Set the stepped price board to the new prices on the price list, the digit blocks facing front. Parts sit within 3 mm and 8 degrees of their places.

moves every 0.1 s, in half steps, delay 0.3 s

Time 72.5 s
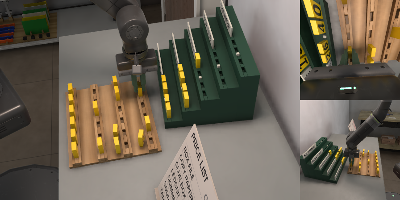C545 R477714475500600500401500484011e426578481

R531438496
R553436493500502500500
R573436491500506500500
R586440489500508500500
R594450490500508500500
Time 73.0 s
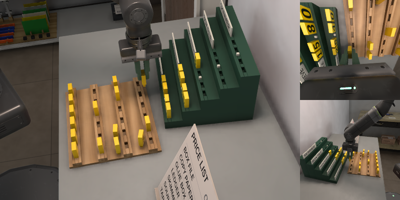C545 R482700474500600500401500484011e420573479

R598462491500508500500
R592476496498506499500
R583488499
R563500502501502498500
R542508506
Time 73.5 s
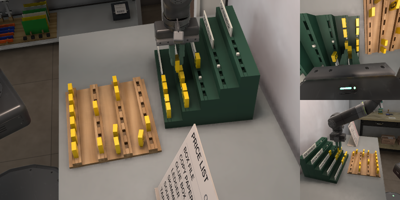C545 R508686471499600500400499491011e427579477

R521514505
R504516501
R497508501
R496502501
hold
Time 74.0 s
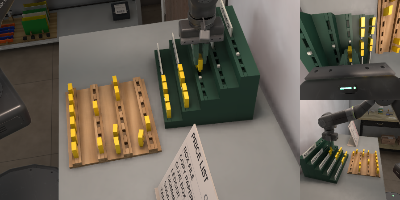C545 R521688472500600500400500492011e438589477

hold
R497504501
R497510501
R497516501
R498518499
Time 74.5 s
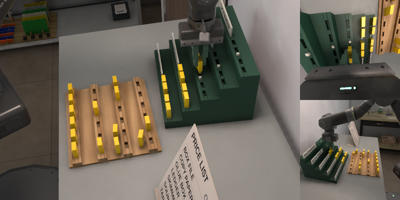C545 R521689472500600500400500492011e438589477

R498514499
R497512501500500500515
hold
hold
hold
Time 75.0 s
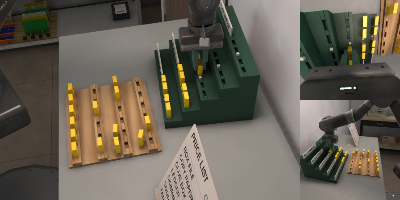C545 R521694472500600500400500492011e439591478

hold
hold
hold
hold
hold
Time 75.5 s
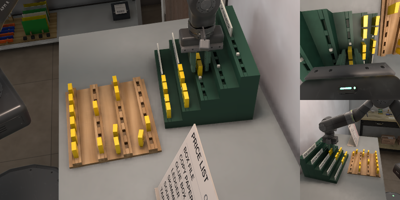C545 R521695472500600500400500492026e440592478

R498484499
R496470499
R492464499
R485466501
R470474502
R451482500
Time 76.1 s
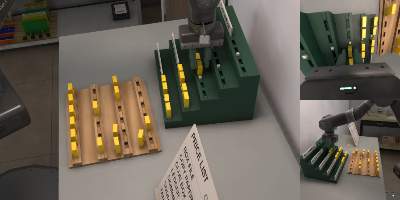C545 R521691472500600500400500492026e439590478

R432492500500498500500
R418502499500496500500
R405514499500496500500
R396522501500494500500
R392528501500494500500
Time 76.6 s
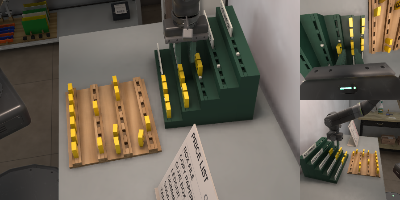C545 R509686472500600500400500491026e431581477

R392532501500494500500
R396536501
R403538499499496502500
R415538501499494502500
R428538501
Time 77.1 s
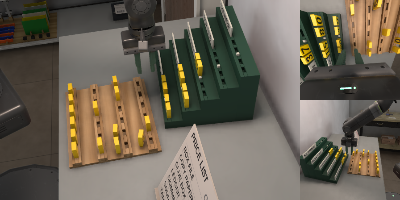C545 R481694472501600500401501486026e416570477

R445534500500498500500
R464530500
R481524500
R494516500
R498506499
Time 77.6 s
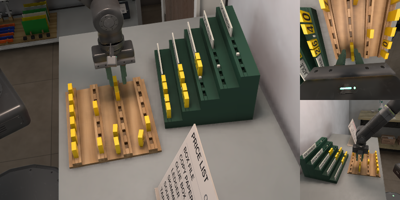C545 R461704472500600500401500483026e412567478

hold
hold
hold
R500508500
R500518500
R497524501
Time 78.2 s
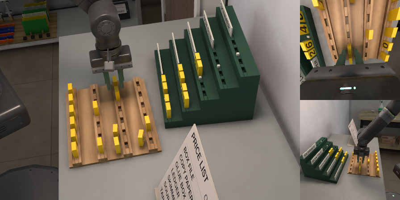C545 R460708472500600500401500483026e414569479

R497524501
R498518499
R498512499500500500474
R497506501
hold
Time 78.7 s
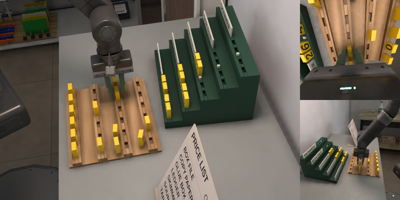C545 R460712472500600500401500483026e418572480

hold
hold
hold
R498496499
R498484499
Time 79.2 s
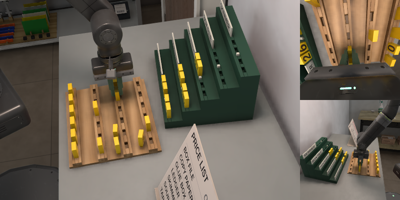C545 R460714472500600500401500483011e420573480

R498470499
R504458499
R514452496
R537448491
R559448488500502500500
R584448484500504500500
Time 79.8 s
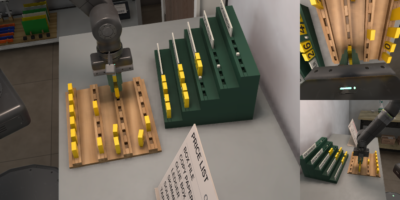C545 R461709472500600500401500483011e416570479

R599450481500506500500
R609454478500508500500
R613460477500508500500
R615466478499506497500
R613472477499506497500
